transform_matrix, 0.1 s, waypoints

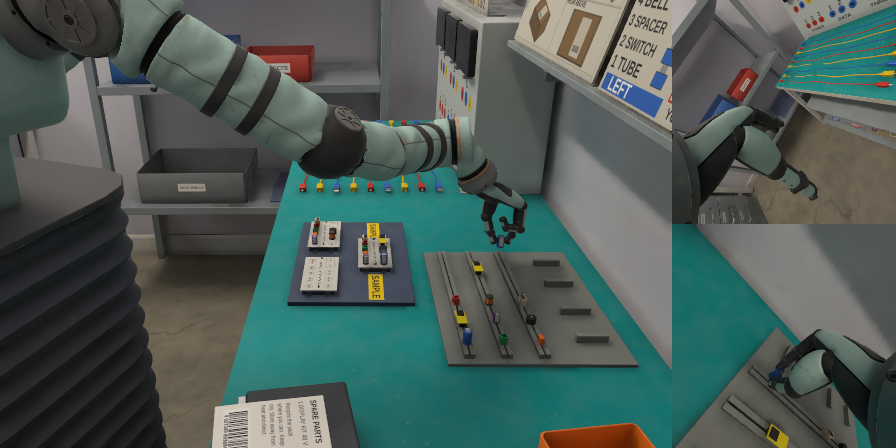R 469 -644 51, 0 0 -100, 35 -94 0, 4, tips 13 27 104, 13 50 105, 5 37 61. L 554 82 255, 0 0 -100, -100 0 0, 81, tips 13 10 103, 18 -89 104, 3 -89 105. Base. Camera -493 -743 511, 84 35 -42, 38 -92 -2
right matrix: 0.935 0.354 0.000 0.469 0.354 -0.935 0.001 -0.644 0.000 -0.001 -1.000 0.051; gripper: 0.004; thumb: 0.013 0.027 0.104; index: 0.013 0.050 0.105; middle: 0.005 0.037 0.061
left matrix: 0.001 -1.000 -0.003 0.554 -1.000 -0.001 0.002 0.082 -0.002 0.003 -1.000 0.255; gripper: 0.081; thumb: 0.013 0.010 0.103; index: 0.018 -0.089 0.104; middle: 0.003 -0.089 0.105
base: 0.000 0.000 0.000

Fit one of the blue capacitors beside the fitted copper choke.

right matrix: 0.935 0.354 0.000 0.463 0.354 -0.935 0.002 -0.605 0.001 -0.002 -1.000 0.072; gripper: 0.002; thumb: 0.013 0.028 0.104; index: 0.013 0.048 0.105; middle: 0.006 0.036 0.061
left matrix: 0.001 -1.000 -0.002 0.553 -1.000 -0.001 0.001 0.082 -0.001 0.002 -1.000 0.255
base: 0.000 0.000 -0.001
